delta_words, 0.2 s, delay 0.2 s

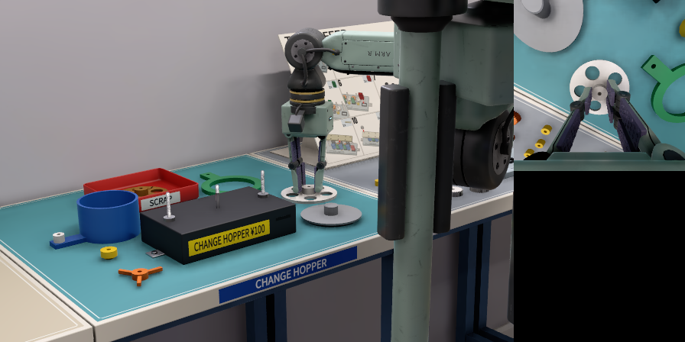R 81 451 1487, 0 100 0, -94 0 34, 23. Base. Camera 479, -1 28 96, 100 3 0

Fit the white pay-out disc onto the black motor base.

R left 9 up 50 near 13 tipaway 0 close 23
